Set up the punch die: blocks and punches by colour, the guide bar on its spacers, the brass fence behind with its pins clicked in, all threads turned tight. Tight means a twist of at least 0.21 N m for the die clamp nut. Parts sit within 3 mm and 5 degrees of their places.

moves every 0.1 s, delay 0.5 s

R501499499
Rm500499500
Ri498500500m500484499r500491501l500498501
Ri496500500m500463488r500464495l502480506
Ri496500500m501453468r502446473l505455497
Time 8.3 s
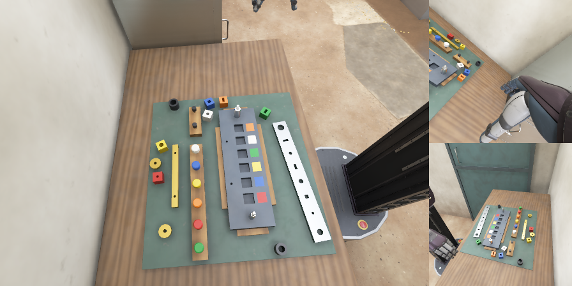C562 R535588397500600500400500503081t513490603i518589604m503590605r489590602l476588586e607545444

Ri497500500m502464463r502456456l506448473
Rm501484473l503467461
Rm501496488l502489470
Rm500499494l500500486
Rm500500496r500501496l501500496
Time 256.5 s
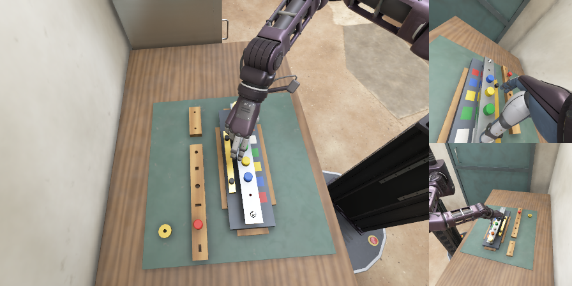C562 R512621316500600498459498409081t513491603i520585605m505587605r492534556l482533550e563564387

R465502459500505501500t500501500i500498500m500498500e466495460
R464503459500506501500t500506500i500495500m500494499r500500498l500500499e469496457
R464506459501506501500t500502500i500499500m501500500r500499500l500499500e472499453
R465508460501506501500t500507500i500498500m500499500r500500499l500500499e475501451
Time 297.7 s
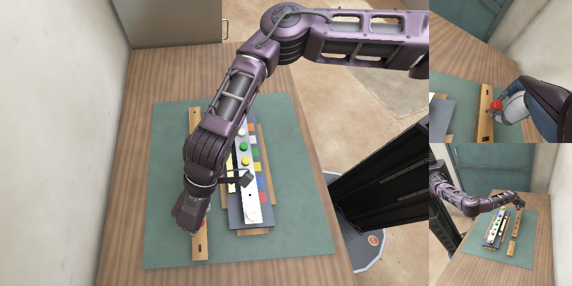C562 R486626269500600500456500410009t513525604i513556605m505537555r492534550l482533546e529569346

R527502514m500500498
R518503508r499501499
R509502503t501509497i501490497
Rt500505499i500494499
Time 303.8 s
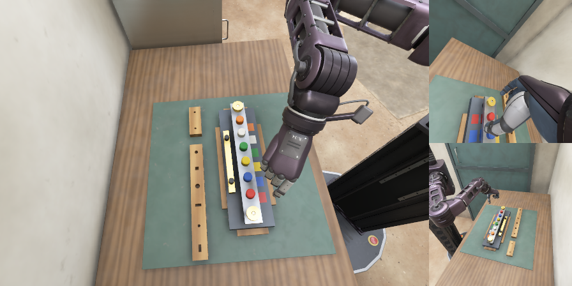C562 R527602286500600499456499410040t512503604i513576605m506537562r491534555l482533550e546561374

hold
hold
hold
hold
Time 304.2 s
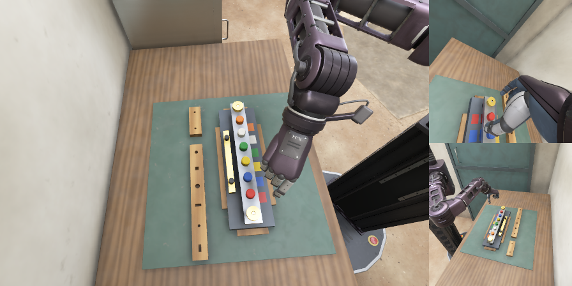C562 R527602286500600499456499410040t512503604i513576605m506537562r491534555l482533550e546561374

done
